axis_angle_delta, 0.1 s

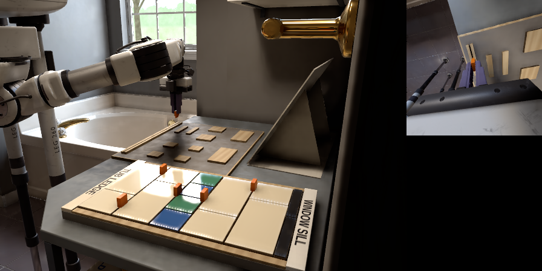R 313 541 72, 0 0 -100, 98 21 0, 8. Base. Camera 1070 -339 339, -56 77 -30, 81 58 0

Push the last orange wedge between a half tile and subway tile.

position: 2.9 -2.7 1.8; rotation: -0.84 0.51 0.17 0.1; gripper: 0.0
base: 0.0 0.0 0.0
